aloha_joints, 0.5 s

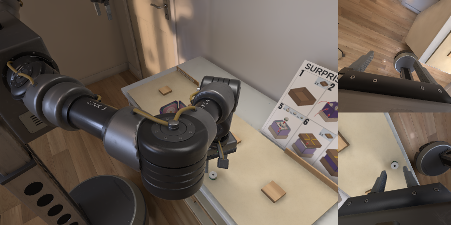R joints 116 82 -129 112 -77 -1 -126, 359 -548 81, 0 0 -100, -90 43 0, 45. L joints 131 35 -135 85 -75 34 131, 564 386 297, 0 0 -100, 0 -100 0, 110. Torso joints 738. Camera 27 -799 693, 44 59 -67, 74 -66 -10
[2.292, 0.605, -2.354, 1.480, -1.309, 0.600, 2.293, 1.00, 2.027, 1.429, -2.246, 1.949, -1.344, -0.021, -2.204, 0.41, 0.738]

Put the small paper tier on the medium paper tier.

[2.294, 0.604, -2.355, 1.480, -1.308, 0.602, 2.294, 1.00, 1.817, 1.411, -2.178, 1.907, -1.216, -0.079, -2.232, 0.41, 0.738]
